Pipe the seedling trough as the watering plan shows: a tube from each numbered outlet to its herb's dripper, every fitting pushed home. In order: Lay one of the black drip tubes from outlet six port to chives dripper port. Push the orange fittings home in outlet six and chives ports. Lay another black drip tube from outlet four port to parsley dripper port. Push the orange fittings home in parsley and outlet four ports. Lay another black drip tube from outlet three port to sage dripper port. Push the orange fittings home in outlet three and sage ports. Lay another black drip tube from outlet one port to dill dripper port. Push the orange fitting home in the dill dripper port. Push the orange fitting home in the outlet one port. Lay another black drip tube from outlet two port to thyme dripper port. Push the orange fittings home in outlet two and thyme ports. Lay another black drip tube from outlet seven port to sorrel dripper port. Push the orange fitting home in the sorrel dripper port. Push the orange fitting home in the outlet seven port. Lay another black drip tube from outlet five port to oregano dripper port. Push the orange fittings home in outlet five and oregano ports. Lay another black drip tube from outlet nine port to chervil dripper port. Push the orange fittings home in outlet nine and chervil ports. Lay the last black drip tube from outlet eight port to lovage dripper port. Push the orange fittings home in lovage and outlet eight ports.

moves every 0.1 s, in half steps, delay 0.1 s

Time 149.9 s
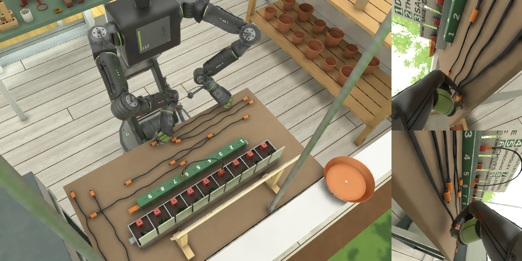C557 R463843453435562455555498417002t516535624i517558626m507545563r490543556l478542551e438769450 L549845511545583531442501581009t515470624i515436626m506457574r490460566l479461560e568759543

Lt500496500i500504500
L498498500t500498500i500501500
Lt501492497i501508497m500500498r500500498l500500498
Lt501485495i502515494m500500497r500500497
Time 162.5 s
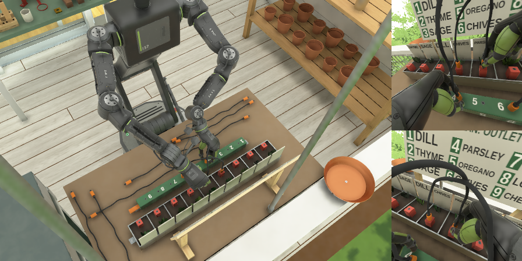C557 R520824398535590526561499421000t516536624i516558625m506545563r490542556l478542551e426761444 L520832424484591461409502542013t515473625i515433626m506456571r490460566l478461559e543772519

Lm500500502
R501518508 Lm500500502l501500501
R500530510 Lm500500502
R498534511 Lm500500502
R498532511500498502500
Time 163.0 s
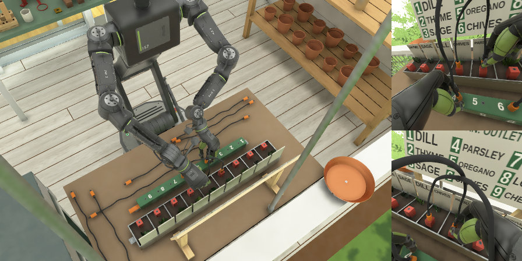C557 R520824398535590525561499420000t518537623i516558625m506545563r490542556l478542551e426762445 L520832425484590461409502542013t515473625i515433626m507456573r490460566l479461559e543772519

hold
hold
hold
L503498504500500502500
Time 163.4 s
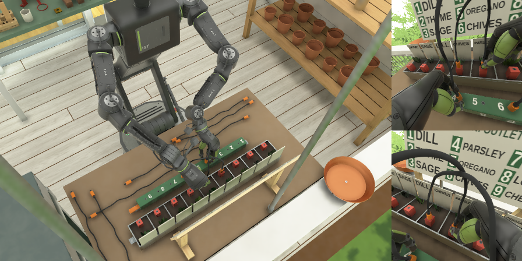C557 R520825398536590525561498421000t518537623i516558625m506545563r490542556l478542551e426762445 L520832425484590461409502542013t515473625i515434626m507456574r490460566l479461559e543772519

L505498505
L505498503500500502500
hold
hold
